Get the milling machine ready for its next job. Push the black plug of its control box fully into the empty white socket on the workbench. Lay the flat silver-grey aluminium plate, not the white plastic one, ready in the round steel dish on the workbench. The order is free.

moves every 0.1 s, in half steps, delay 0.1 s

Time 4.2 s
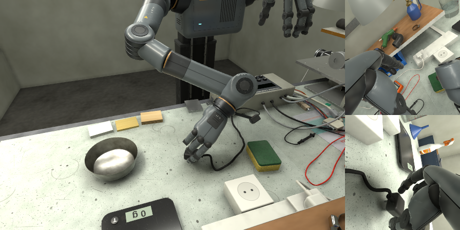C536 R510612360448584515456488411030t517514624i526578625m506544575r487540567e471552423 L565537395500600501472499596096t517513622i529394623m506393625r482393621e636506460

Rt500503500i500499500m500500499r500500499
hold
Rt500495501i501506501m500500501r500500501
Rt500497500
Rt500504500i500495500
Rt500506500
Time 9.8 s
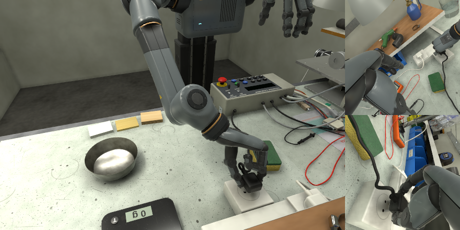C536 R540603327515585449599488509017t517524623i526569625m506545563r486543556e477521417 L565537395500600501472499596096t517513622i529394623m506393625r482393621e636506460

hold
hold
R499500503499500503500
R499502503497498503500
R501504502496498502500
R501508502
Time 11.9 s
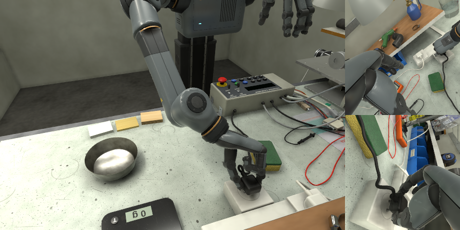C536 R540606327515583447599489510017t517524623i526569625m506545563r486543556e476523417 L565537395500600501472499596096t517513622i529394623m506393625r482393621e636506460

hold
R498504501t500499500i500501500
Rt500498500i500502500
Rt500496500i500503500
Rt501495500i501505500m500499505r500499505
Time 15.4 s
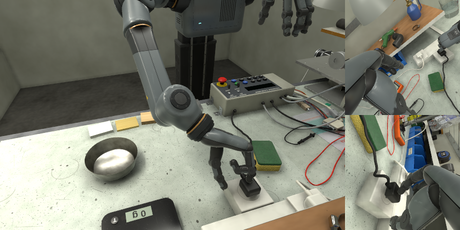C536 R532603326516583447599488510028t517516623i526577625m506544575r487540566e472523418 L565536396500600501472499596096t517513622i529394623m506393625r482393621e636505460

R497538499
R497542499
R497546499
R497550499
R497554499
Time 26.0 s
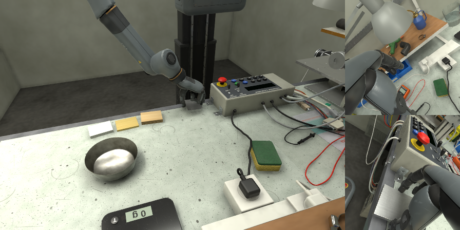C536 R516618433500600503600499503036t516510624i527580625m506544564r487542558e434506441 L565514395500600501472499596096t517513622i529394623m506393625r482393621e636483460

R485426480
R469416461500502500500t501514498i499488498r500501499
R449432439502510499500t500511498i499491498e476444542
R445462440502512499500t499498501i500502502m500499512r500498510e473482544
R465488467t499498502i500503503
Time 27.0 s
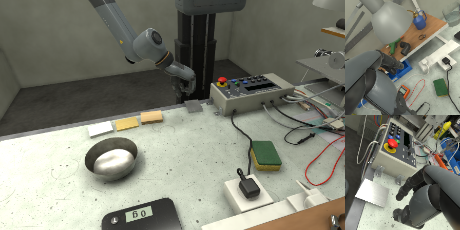C536 R507600421501600503600499497005t517531623i525561625m506544575r487541567e429489450 L565514395500600501472499596096t517513622i529394623m506393625r482393621e636483460

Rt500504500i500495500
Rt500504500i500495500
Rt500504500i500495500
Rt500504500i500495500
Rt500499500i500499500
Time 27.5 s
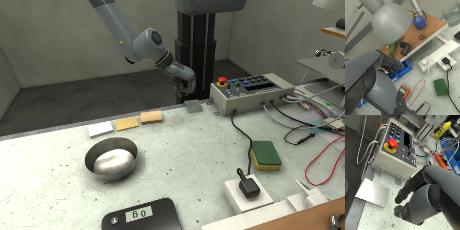C536 R506600421501600503600499497000t517536623i524554625m506544575r487541567e429489449 L565514395500600501472499596096t517513622i529394623m506393625r482393621e636483460

R504502505t500492500i501510500
R509506511500498500500t500486500i502517500
R517512519t500483500i502520500
R521516526500498500500t500482500i502519500
R524516527500496500500t500482500i502518500
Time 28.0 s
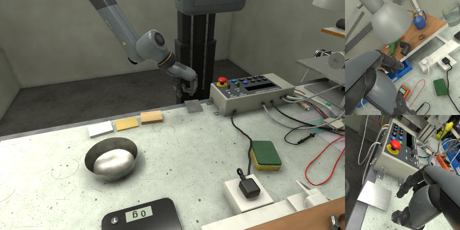C536 R509602424501600503600499498019t517522624i526571625m506544575r487541567e430490448 L565514395500600501472499596096t517513622i529394623m506393625r482393621e636483460

R524518527500496500500t500482500i502517500
R525518529500496500500
R525518529t500493500
R521514524500496500500
R514510518
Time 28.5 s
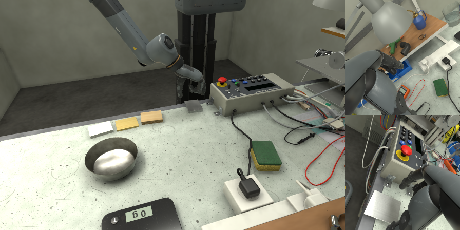C536 R515606431501600504600499502049t517502624i528591625m506544575r487541567e432495444 L565514395500600501472499596096t517513622i529394623m506393625r482393621e636483460

R508506510
hold
hold
hold
R498516501
R497534499
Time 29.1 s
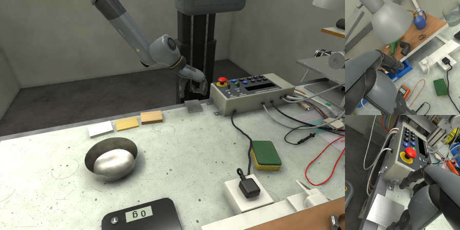C536 R517607433501600504600499503050t517501624i528591625m506544575r487541567e433496443 L565514395500600501472499596096t517513622i529394623m506393625r482393621e636483460

R497544499
R499544498
R500536500
R500526500
R500516500500500500500
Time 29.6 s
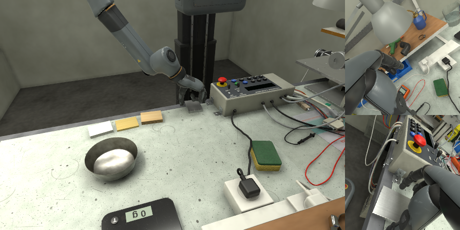C536 R517618433501600504600499503050t517501624i528591625m506544575r487541567e434505442 L565514395500600501472499596096t517513622i529394623m506393625r482393621e636483460

R501510502
R500504500
hold
hold
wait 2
R500502500
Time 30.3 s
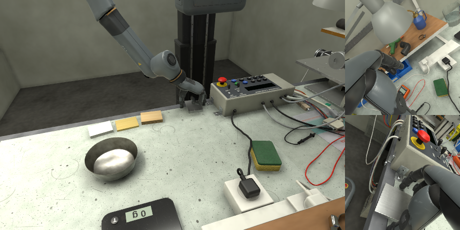C536 R517620433501600504600499503050t517501624i528591625m506544575r487541567e434507441 L565514395500600501472499596096t517513622i529394623m506393625r482393621e636483460

hold
Rt500502500i500498500
Rt500504500i500496500
Rt500505500
Ri500496500
R500502500t500506500i500496500
Ri500496500
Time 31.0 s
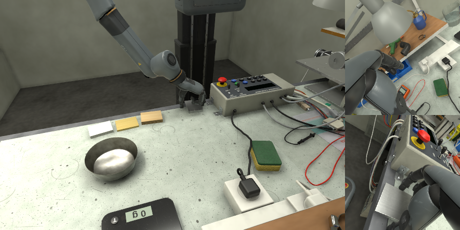C536 R516620433500600504600499503047t517502623i527586625m506544575r487541567e434507441 L565514395500600501472499596096t517513622i529394623m506393625r482393621e636483460

Rt500506500i500496500
Rt500506500i500496500
Ri500496500
Rt500506501i500495500
hold
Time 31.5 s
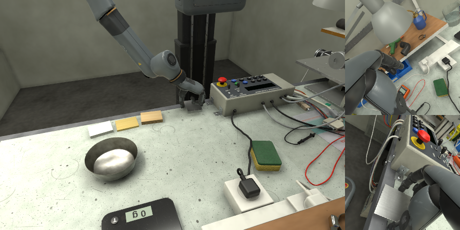C536 R517620433501600504600499503042t517504623i527582625m506544575r487541567e434507441 L565514395500600501472499596096t517513622i529394623m506393625r482393621e636483460

R500500500i500495500
Rt500504500i500499500
R500502500t500502500i500496499
Rt500508500i499491499m500500497r500500498
Rt501514500i499486498r500500497
Rt501515500m500500497
Rt501517499i499486497m500500497r500500497
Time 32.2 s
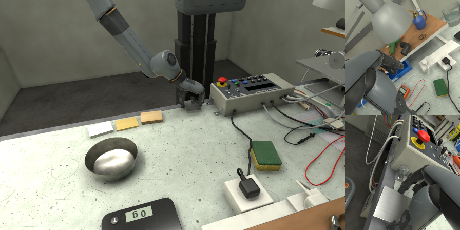C536 R517620433500600504600499503039t517505624i526577625m506544573r487541565e434507441 L565514395500600501472499596096t517513622i529394623m506393625r482393621e636483460

Rm500500497r500500497
Rm500500497
Ri499487498m500500497r500500497
R500500500500500500500
R500498500m500500497r500501497
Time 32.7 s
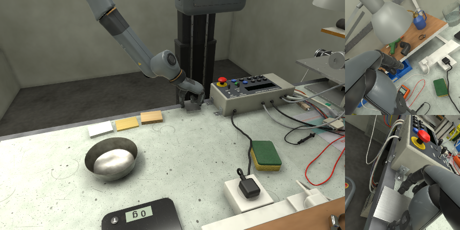C536 R516620433500600504600499503038t516506623i526576625m506544568r487541561e434507441 L565514395500600501472499596096t517513622i529394623m506393625r482393621e636483460

R502494499
R502490499t503516500m500500497r500501498
R500488500
R501486502
R501486502
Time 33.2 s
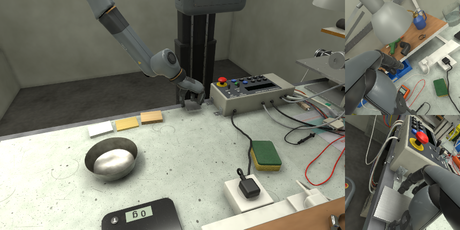C536 R516619433500600504600500503037t516507624i526577625m506544564r487542557e434506441 L565514395500600501472499596096t517513622i529394623m506393625r482393621e636483460

R500490500
hold
hold
hold
R500478500
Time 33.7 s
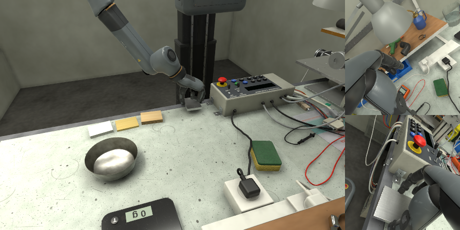C536 R516617433500600504600499503037t516507624i526577625m506544564r487542557e434504441 L565514395500600501472499596096t517513622i529394623m506393625r482393621e636483460

R498454496
R487432484
R471424467
R454440446500506500500e475460543
R439462432502512499500e470486547
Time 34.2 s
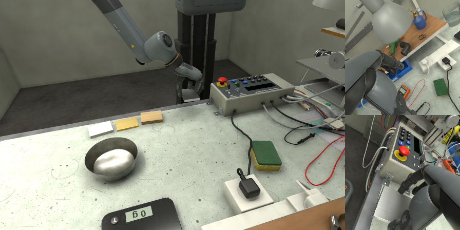C536 R512602428501600503600499502037t516507624i526577625m506544564r487542557e432492445 L565514395500600501472499596096t517513622i529394623m506393625r482393621e636483460

R428484426502518499500e477496538
R430492421500522500500e488496522
R432498420500526500500e493498514
R434498419500528500500
R434500424500528500500
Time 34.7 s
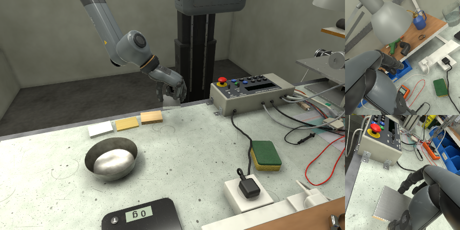C536 R494599407502600504598499483037t516507624i526577625m506544564r487542557e427490453 L565514395500600501472499596096t517513622i529394623m506393625r482393621e636483460

R431500422498530501500
R431500422498530501500
R433500422500530500500
R435500421500528500500
R433498422499528503500
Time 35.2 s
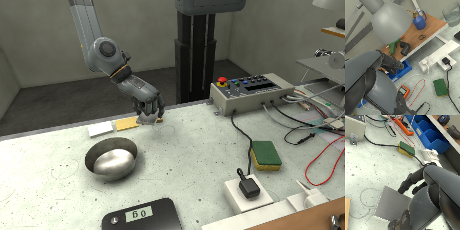C536 R476599386503600504590499457037t516507624i526577625m506544564r487542557e427492453 L565514395500600501472499596096t517513622i529394623m506393625r482393621e636483460

R433498422499526503500
R433500422500522500500
R431504422500516500500
R435510427498512501500
R453518444
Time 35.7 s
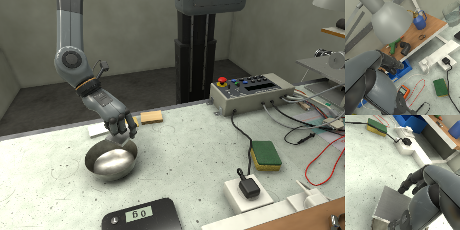C536 R458600365504600504580499440037t516507624i526577625m506544564r487542557e431498446 L565514395500600501472499596096t517513622i529394623m506393625r482393621e636483460

R473524466
R489516485
R497506499
hold
hold
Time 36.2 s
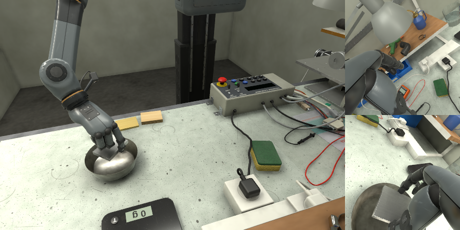C536 R453604358503600503579499439037t516507624i526577625m506544564r487542557e435505440 L565514395500600501472499596096t517513622i529394623m506393625r482393621e636483460

hold
hold
R493510503
R487524505e506514493
R489542505
R494552500t504515499i499485497m500501500r500501499
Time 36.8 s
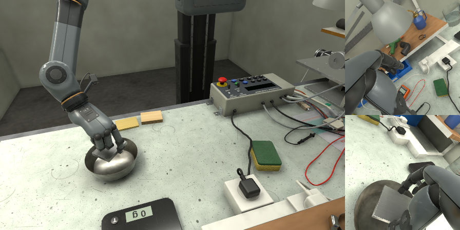C536 R451606359503600503579499439037t516507624i526577625m506544564r487542557e435506440 L565514395500600501472499596096t517513622i529394623m506393625r482393621e636483460

R498550501
R500536500
R500524500
R501518502
R501512502t501516499
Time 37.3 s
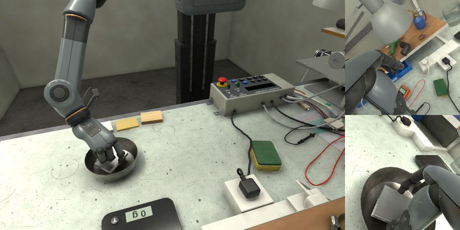C536 R450618359503600503579499439038t518506624i526577625m506545564r486543556e439516438 L565515395500600501472499596096t517513622i529394623m506393625r482393621e636483460

R500508500
hold
hold
hold
R500500500
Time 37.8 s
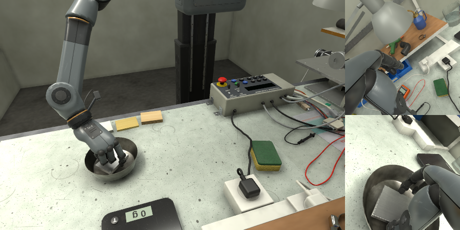C536 R451619359503600503579499439038t518506623i526577625m506545564r486543556e440517438 L565514395500600501472499596096t517513622i529394623m506393625r482393621e636483460

hold
hold
R500500500
R500498500500500500500
hold
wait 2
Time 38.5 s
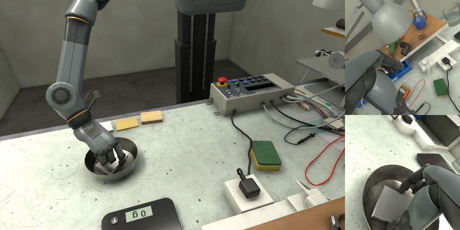C536 R450619359503600503579500439038t517506623i526577625m506545564r486543556e439517438 L565514395500600501472499596096t517513622i529394623m506393625r482393621e636483460

Rt501515500i499487498
R501500502t501507500i500494499
Rt501500500i500501500
R500500500t501499500
Rt500498500i500501500
Rt500498500i500501500
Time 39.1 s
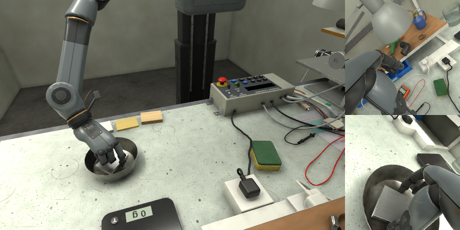C536 R450619359503600503579500439040t517505623i526579625m506545564r486543556e439517438 L565514395500600501472499596096t517513622i529394623m506393625r482393621e636483460

Rt500497500i500503500
Rt500495500i501509500m500499504r500498504
Rt500497500i501508500m500498507r500497506
Rt500501500m500498508r500498508
Rt500504500i500501500m500500506
R500488500t500505500m500501504r500500504
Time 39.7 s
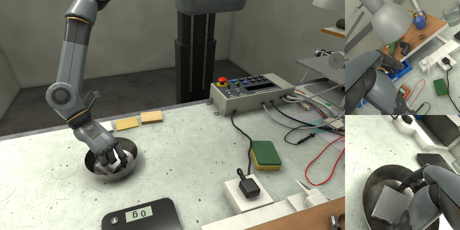C536 R450619359503600503579499439048t517500623i527587625m506543570r487540562e439517438 L565514395500600501472499596096t517513622i529394623m506393625r482393621e636483460

R501470502
R502446504r500500502
R501422508m500500501
R504410514
R507408523t500499500i500501500
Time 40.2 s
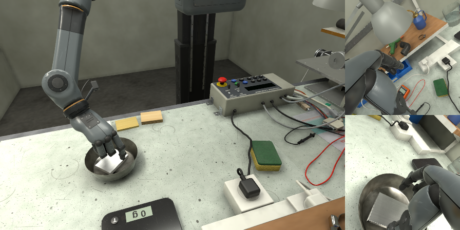C536 R451609360503600503579499438044t517505623i527587625m506544574r487540567e435508440 L565514395500600501472499596096t517513622i529394623m506393625r482393621e636483460

R510412535t500493500i501506500
R511416543t500488500i501512500
R511430543t500485499i501515499
R510448535t500488498i501511498
R507470521
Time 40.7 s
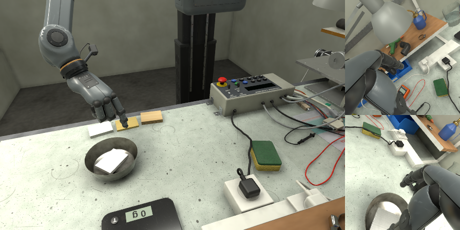C536 R453586368503600502579499438062t517493623i528600625m506544575r487540567e427490453 L565514395500600501472499596096t517513622i529394623m506393625r482393621e636483460

R503490507
R501500502
Ri500501500
hold
hold
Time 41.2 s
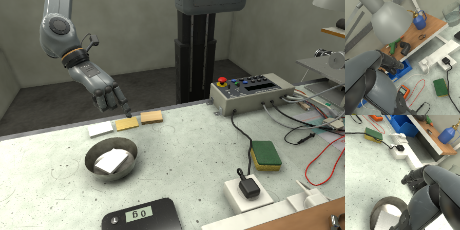C536 R454582371503600503579499438071t517487622i529605623m506544575r487540567e426488456 L565514395500600501472499596096t517513622i529394623m506393625r482393621e636483460

hold
hold
hold
hold
hold
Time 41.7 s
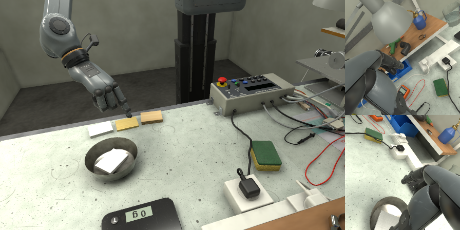C536 R454582371503600503579499438071t517487622i529606623m506544575r487540567e426488456 L565514395500600501472499596096t517513622i529394623m506393625r482393621e636483460

hold
hold
hold
hold
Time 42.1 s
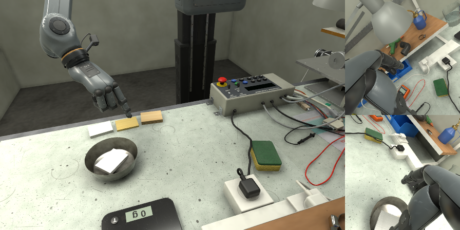C536 R454582371503600503579499438071t517487622i529606623m506544575r487540567e426488456 L565514395500600501472499596096t517513622i529394623m506393625r482393621e636483460

hold
hold
hold
hold
hold
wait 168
done
